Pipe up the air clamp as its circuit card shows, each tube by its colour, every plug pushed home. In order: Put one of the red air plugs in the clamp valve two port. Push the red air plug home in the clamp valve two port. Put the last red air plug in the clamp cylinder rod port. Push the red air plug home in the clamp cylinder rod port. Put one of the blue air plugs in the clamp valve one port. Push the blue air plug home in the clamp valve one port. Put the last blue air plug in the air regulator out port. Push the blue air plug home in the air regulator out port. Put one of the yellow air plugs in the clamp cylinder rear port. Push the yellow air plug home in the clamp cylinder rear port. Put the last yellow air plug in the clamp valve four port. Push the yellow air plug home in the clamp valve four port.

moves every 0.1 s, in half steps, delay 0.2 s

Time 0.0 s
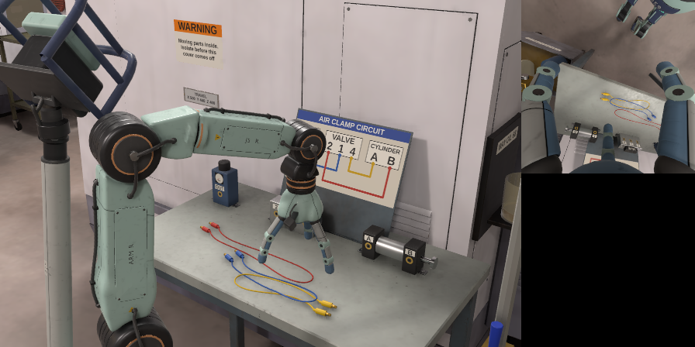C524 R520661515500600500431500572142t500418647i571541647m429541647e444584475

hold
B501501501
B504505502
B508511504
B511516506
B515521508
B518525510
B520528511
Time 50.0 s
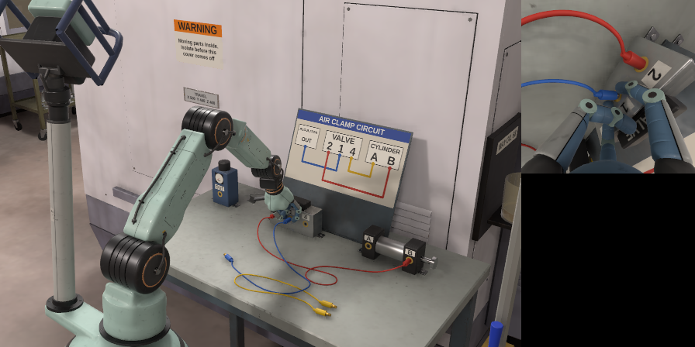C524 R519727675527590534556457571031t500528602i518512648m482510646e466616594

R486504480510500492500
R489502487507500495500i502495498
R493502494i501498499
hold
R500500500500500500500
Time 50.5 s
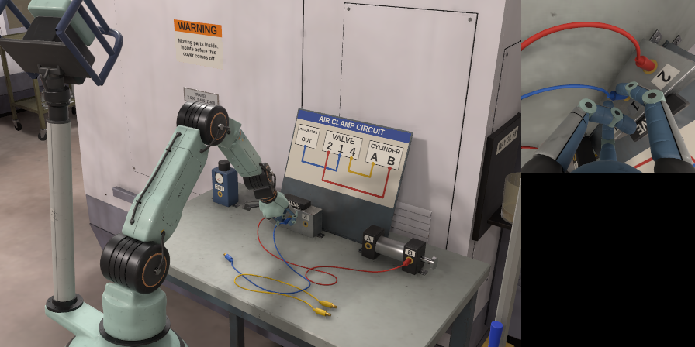C524 R516727670533585541553447567030t500528602i518510646m482510646e464612591

R500500500
hold
Ri491495500m509495500
Ri481490489m519489489
Ri481489489m519489489
Ri481490487m519490487
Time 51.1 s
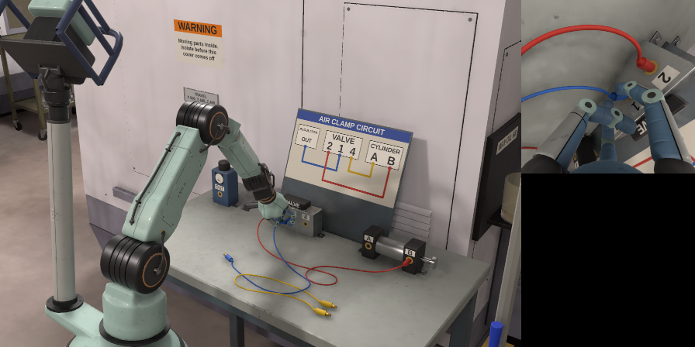C524 R516727670533585541553447567021t500528602i512506646m488507646e464612591

Ri481493486m519492486
Ri480495486
Ri481496487m519495487
Rt500500499
Ri482497489m518496488
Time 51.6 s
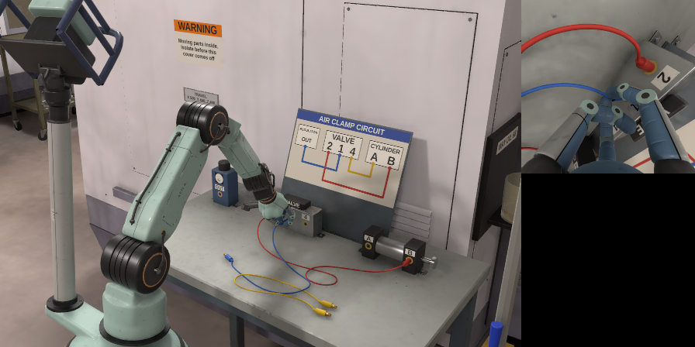C524 R516727670533585541553447567014t500528602i508501641m491501642e464612592

hold
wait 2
R502500506
R508500514
R513500521
R517500526
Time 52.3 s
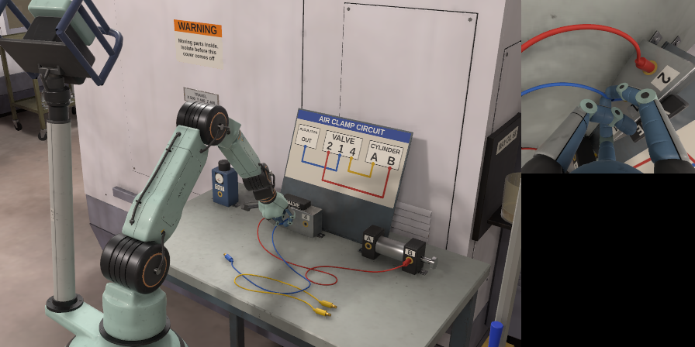C524 R517727671533585541553447567014t500528601i508498640m491499640e464613592

R520500529
R521500531i483505493m517504492
R519500527i482507493m519505492
R517500521
hold
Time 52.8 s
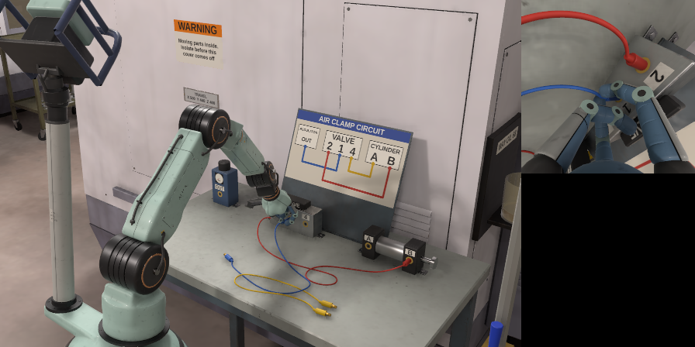C524 R519727675533585540553448567021t500528601i508489636m491489636e465616594

Rt500500501
R506500509
R497502499
R493502492
R489502489
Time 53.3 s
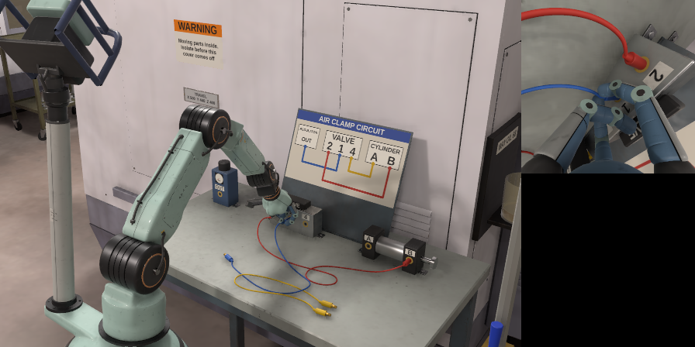C524 R519727675533585541553448567020t500528602i508490637m491491637e465615594

R492502490t500500499
R495500493i481501489m520499488
Ri480498488m520497487
Rm520495486
Ri480496487
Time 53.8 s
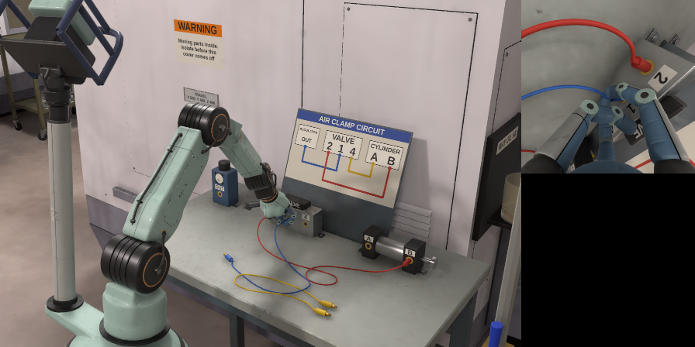C524 R517728673533585541553447567014t500528601i508498640m491499640e464614593

Rt500500501
Ri503503501m498503500
Ri509505499m491505499
Ri509505499m491505499
Ri510505498m491505498
Rt500500499i514510503m486510503
Ri508509506m492509506
Ri503507505m497507505
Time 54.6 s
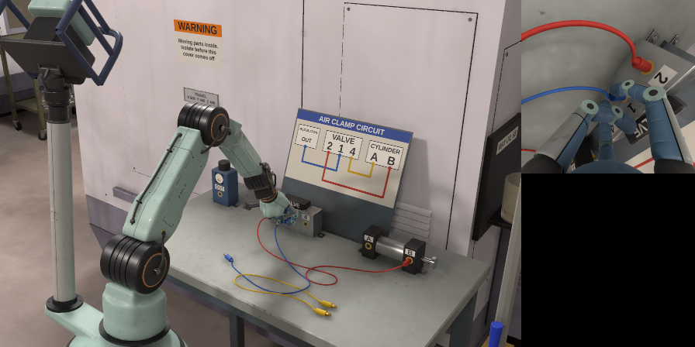C524 R517728673533585541553447567030t500528602i520505640m480505639e464614593

Ri499504504m501504504
Rm502501502
Rt500500501
hold
hold
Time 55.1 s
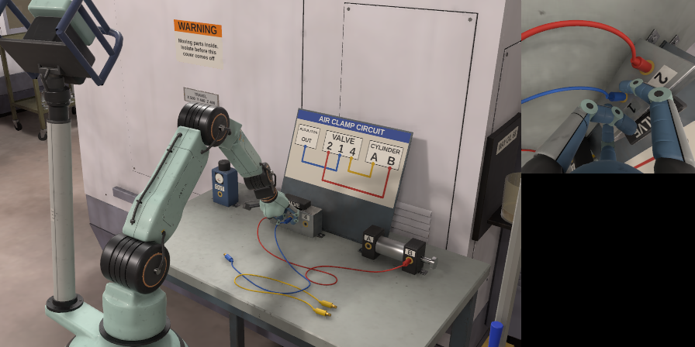C524 R517728673533585541553447567039t500528602i523513646m477513646e464614593

R488476485
R478452472500498500500
R470448462500492500500
R469460461498486501500
R472474466499482503500
R476486471499480503500
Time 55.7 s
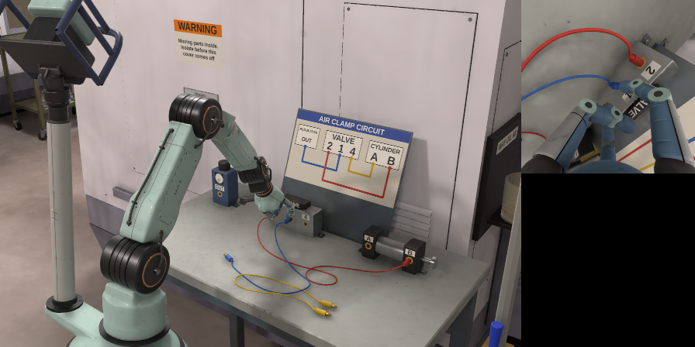C524 R511718665531585543549447570038t500529602i523513646m477513646e459605584

R476492473496480501500
R475494475496478501500
R475496475499476503500
R474496474499474503500
R470496469496466501500
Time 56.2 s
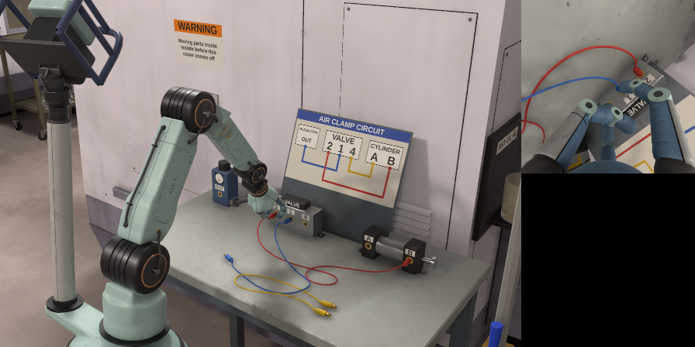C524 R504715658521586546535449579038t500529602i523513646m477513646e457599577

R464496463496456500500
R452498450494442500500
R440500440494430500500
R430508431494422500500
R427516430491424499500
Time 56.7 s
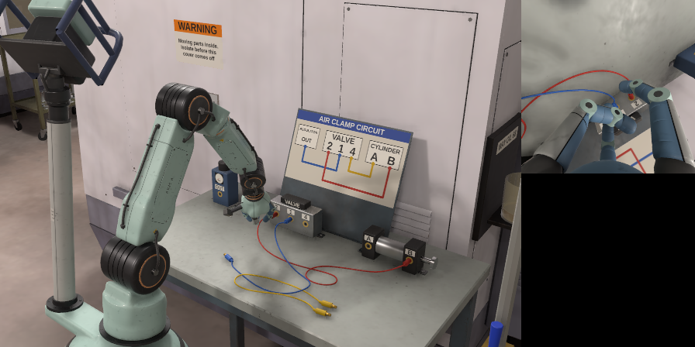C524 R492714645499588547495453588038t500528602i523513646m477513646e455595570

R438526441493440498500
R452532455496460500500
R469528471496478500500
R484520482
R493514492
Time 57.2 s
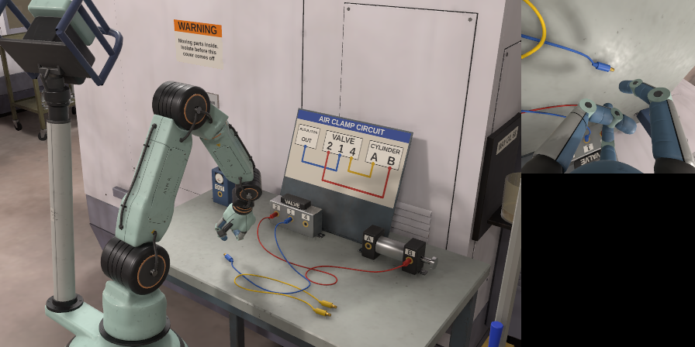C524 R476721630479591537454458578038t500528602i523513646m477513646e455594568

R497506497
hold
R500500500
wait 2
R500518500500498500500
R501536502500494500500
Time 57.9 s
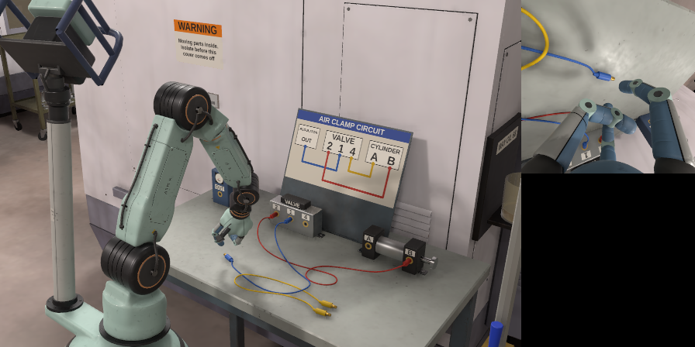C524 R475722630479591537454458578038t500529602i523513646m477513646e455595568

R501546502
R501546502501496502500
R501542502
R501534502
R500524500
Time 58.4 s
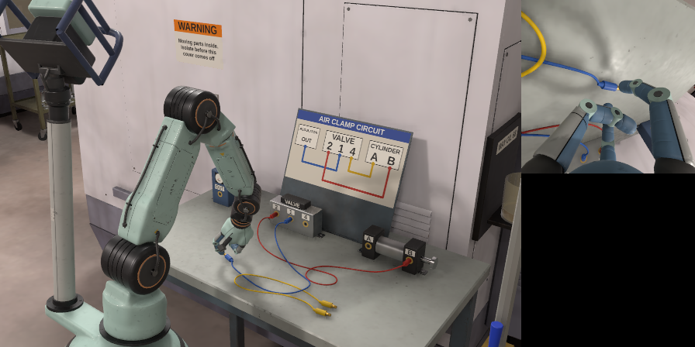C524 R475734630476590536451457576038t500529602i523513646m477513646e462601576

R500516500
R500508500
Rm500500501
Ri499499501m499500502
Ri499498501
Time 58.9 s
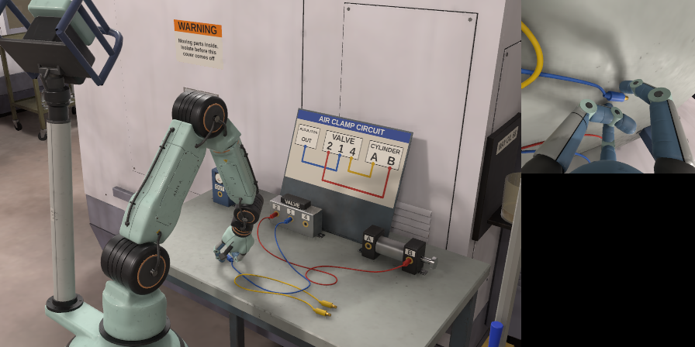C524 R476737630477590536451457576039t500528602i523514646m477514646e464603578

R498504501i498497502m499499503
R498500501
R499496503497498499500i498496501m498499502
hold
Ri501501498m500501498
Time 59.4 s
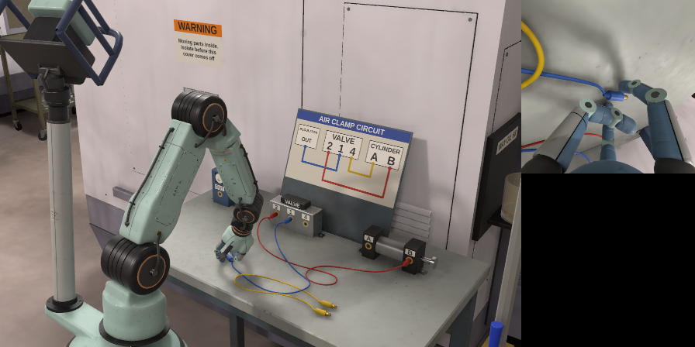C524 R475736630477591535451458576037t500528602i522512648m477513649e463602577

Ri502503497m501501496
Ri504505497
Ri492496499m508496499
Ri485491495m514492496
Ri484490493m517490493
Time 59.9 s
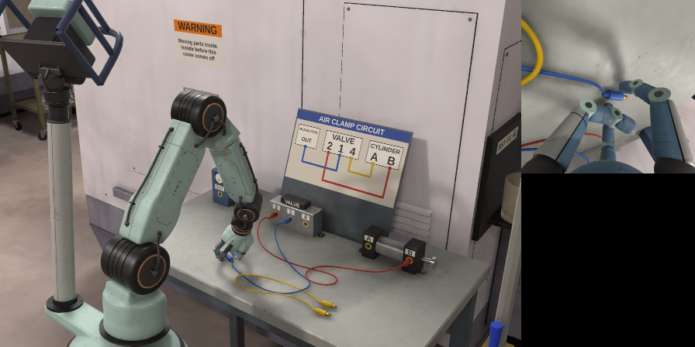C524 R475736630477591535450458576038t500529602i523514645m478513645e463602577

Ri483490491m517490491
Ri483491490m517490489
Ri482493489m519493487
Ri482496489m520495487
Ri482498490m520498488
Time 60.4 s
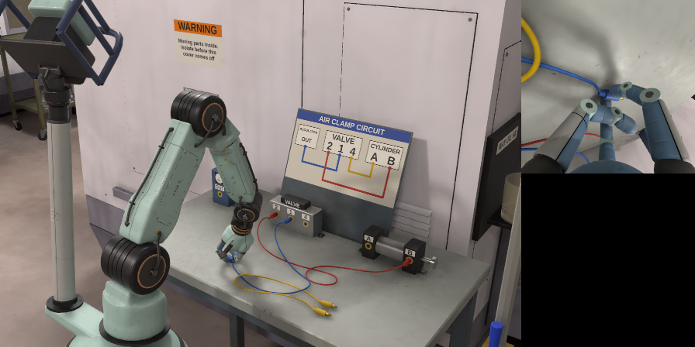C524 R475736630477591535450458576019t500528602i512502641m488501642e463602577

Rt500500499
hold
hold
R498478501500502500500
R494454507500506500500
R480436536500516500500
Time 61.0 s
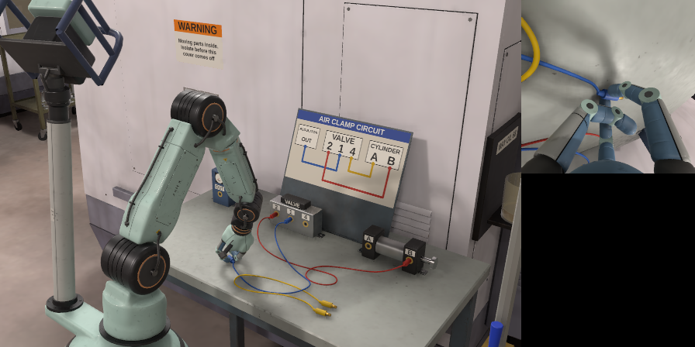C524 R475734630477591535451458576019t500528601i512501641m488501641e462601576

R466430572500530500500
R457450597500540500500
R451476605501544502500
R455490598501542502500
R460494585501538502500
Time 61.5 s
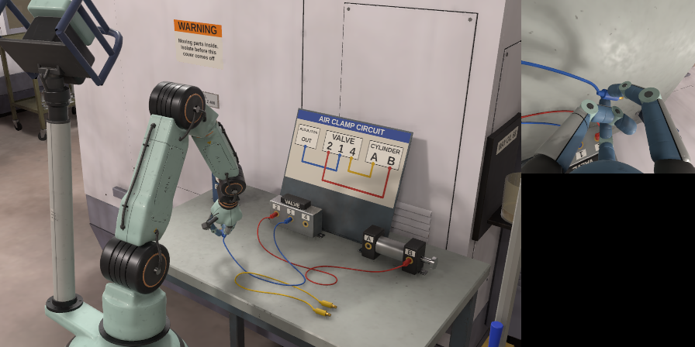C524 R465720653490591541478458588019t500528601i512501641m488501641e450596575

R466498567500532500500
R473500556500528500500
R478500552501526502500
R479498551502526499500
R477498550502526499500
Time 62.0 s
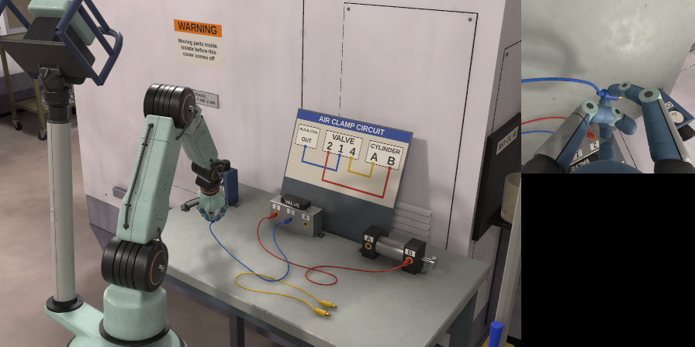C524 R458720670501591542503458591019t500528601i512501641m488501641e445600584

R473498556500526500500
R471500568500532500500
R466500582502536499500
R459500602502542499500
R457502614500544500500
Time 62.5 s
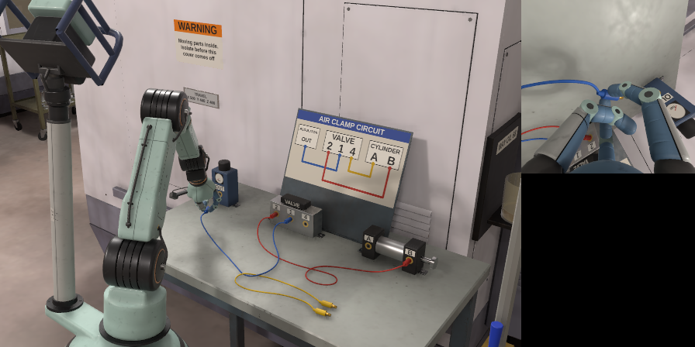C524 R450720687512591540525458587019t500528601i512501641m488501641e439607595

R461512614501542502500
R474522603503534501500
R501530579502524499500
R523534558502514499500
R527522535503506501500
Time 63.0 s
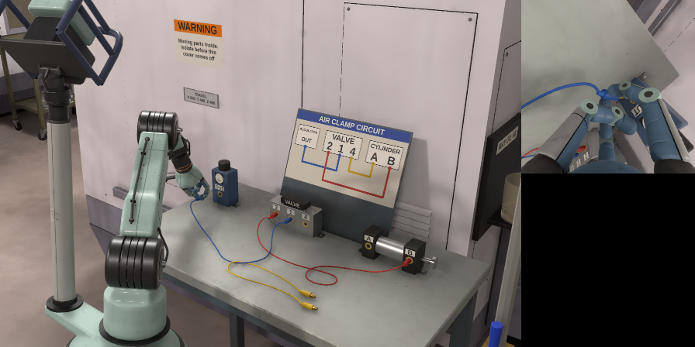C524 R443724715525591533553458574019t500528601i512501641m488501641e431629615

R519508520
R511502511502500499500
hold
R501500502
hold
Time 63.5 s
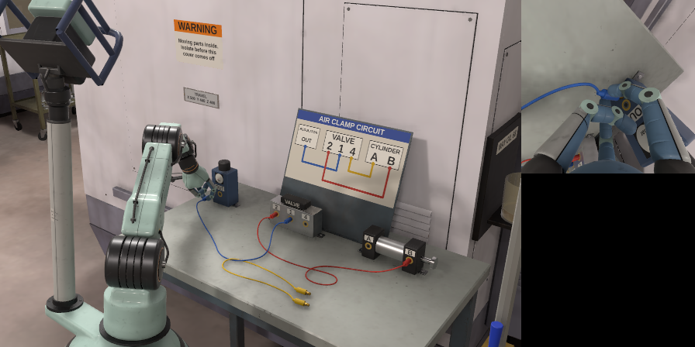C524 R447727720526591534555458572019t500528601i512501641m488501641e433637619

hold
R510498498
R520496496500502500500
R525496499
R522498502500502500500
R516500507
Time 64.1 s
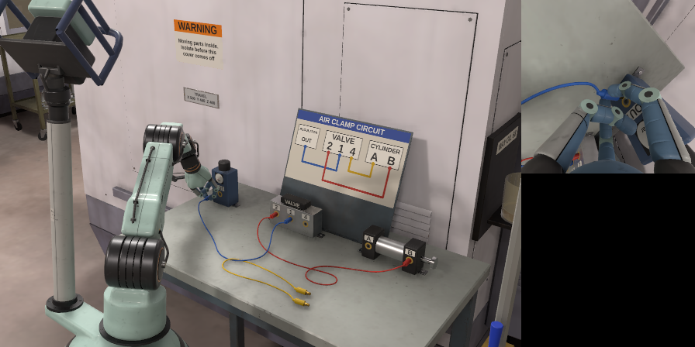C524 R452727720526591534556458571019t500528601i512501641m488501641e434636619

R510500509
R508500510
R508500510
R508500510
R509500512
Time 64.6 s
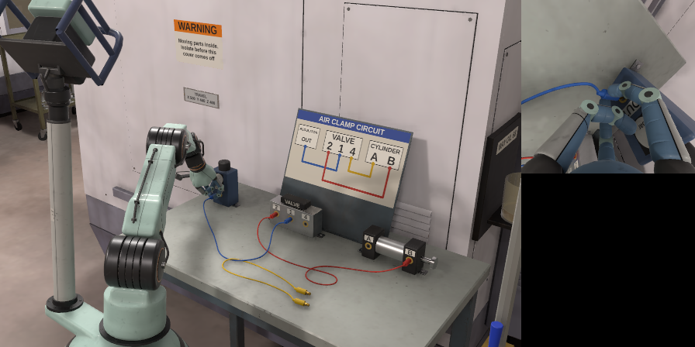C524 R454727723526591533556458571019t500528601i512501641m488501641e435639620

R510500515
R512500515
R509500512
R506500509
R501500504
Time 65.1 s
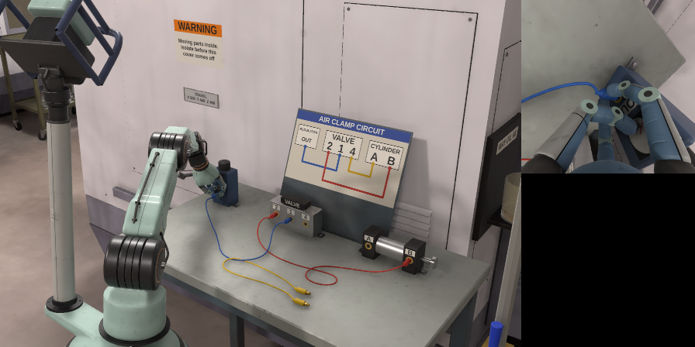C524 R456727725526591533556458571019t500528601i512498640m488498640e436643622

R499500498
hold
hold
hold
Ri509505498m491505498
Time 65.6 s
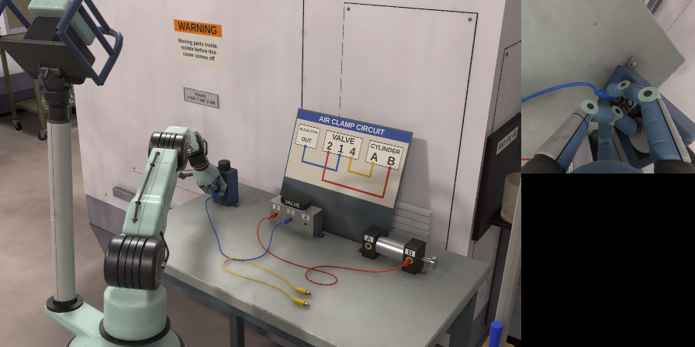C524 R456727725526591533556458571019t500528601i512499640m488498640e436643621

hold
Ri509505498m491505498
Rt500500501i512508503m488508503
Ri503506506m497507506
Ri496504504m503504504
Ri493501503m507502503
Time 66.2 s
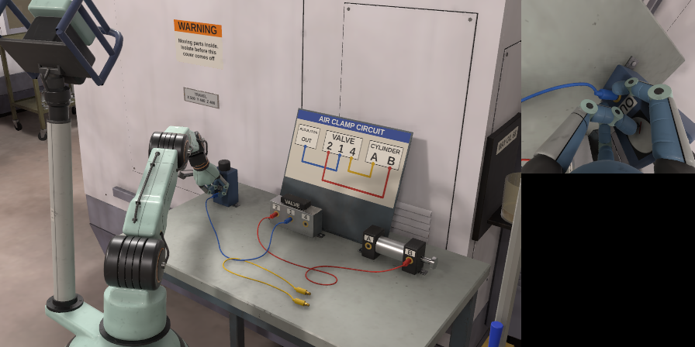C524 R456727725526591533556458571036t500529602i524507641m476507641e436643621

Ri496501503m504501503
Ri499501503
hold
Ri499501501m501501501
Ri499501501
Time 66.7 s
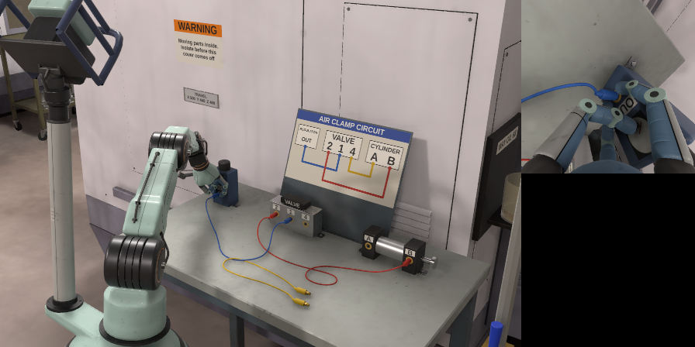C524 R456727725526591533556458571031t500529602i519510646m481510646e436643621

R499502498
R494502491505502496500i498501501
R487502484510500492500i499501500
R483502479511500489500
R486502480510500492500i500500499
R489502489507500495500i501499500
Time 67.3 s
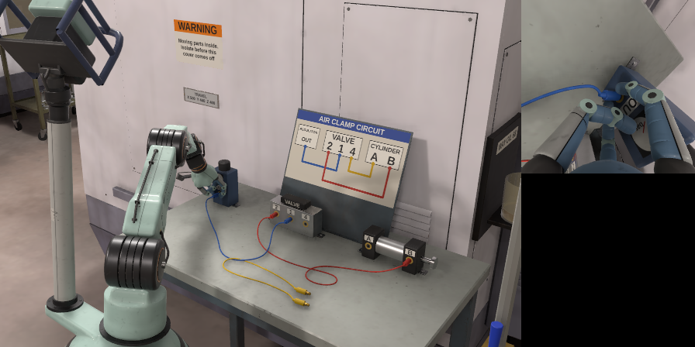C524 R454727722531587538554451568031t500529602i517511647m482511646e434636619

R494502496503500497500
hold
hold
R502500499
hold
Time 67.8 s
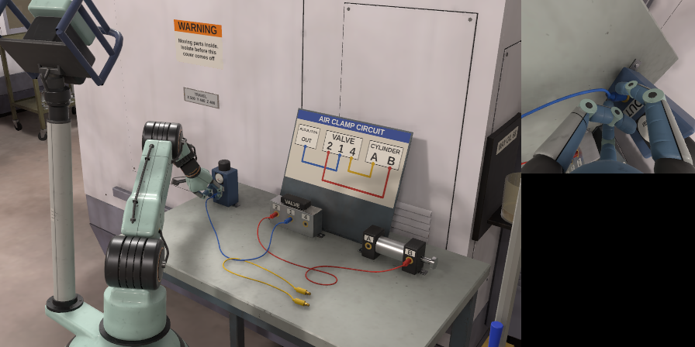C524 R452727721533585541552447567031t500528602i518510647m482511646e433634617

hold
hold
Ri486492496m514491496
Ri481489489m518489490
Ri481489488m518489489
Ri481491487m519491487
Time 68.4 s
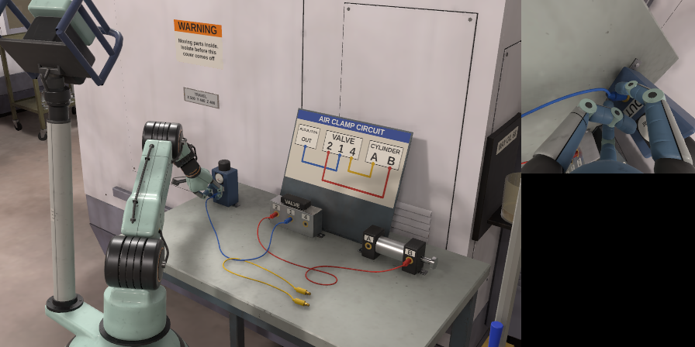C524 R453727720533585541553447567018t500528602i511505644m490505644e433634617

Ri481493486m519493486
Ri480494487m520496486
hold
Rt500500499
Ri481495487
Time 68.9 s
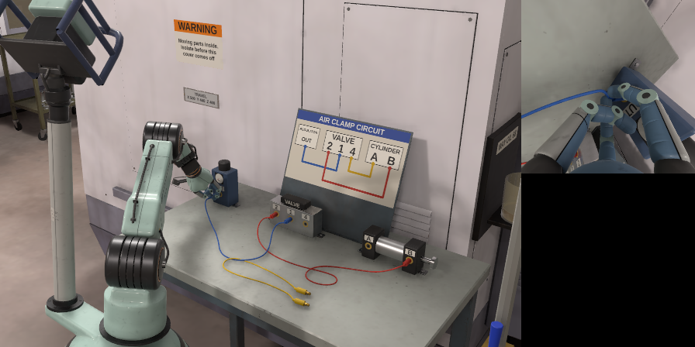C524 R453727721533585541553447567015t500528602i510502642m492501641e433634618

hold
hold
hold
R501500502
R507500508
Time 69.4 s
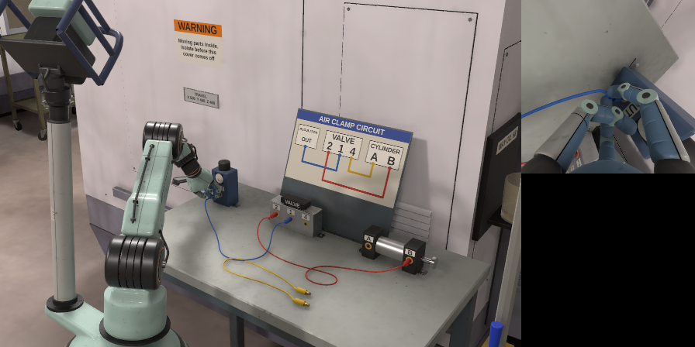C524 R453728721533585541553447567014t500528601i510502642m493501641e433634617

R513500516
R518500523t500500501
R521502526t500499500i482501491m518503491
R524502527t500500499i483505493m517506493
R521502526i481505492m519507492
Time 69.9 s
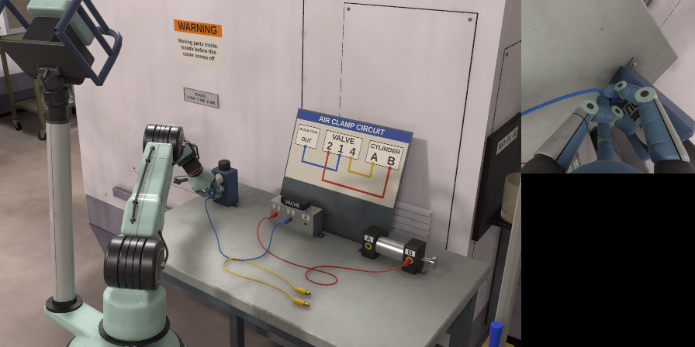C524 R455727723533585541553447567018t500528602i510493638m493492636e434638619

R520502524
Rt500500501
R516504518
R508504510
R502504499
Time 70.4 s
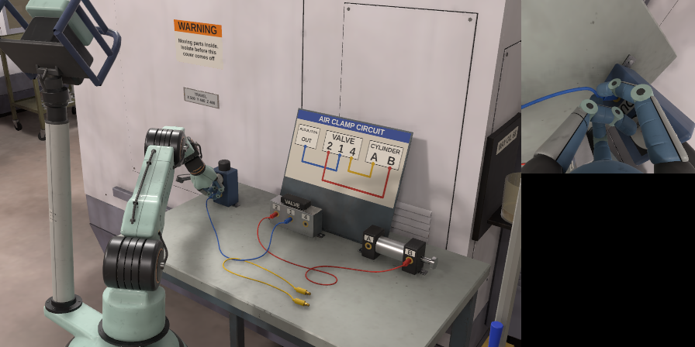C524 R456727725533585541552448567025t500528601i509486635m492485633e435639620

R495506493
R492506490
R494504491
R498502494t500500499i480502490m519504490
Ri480500488m520501488
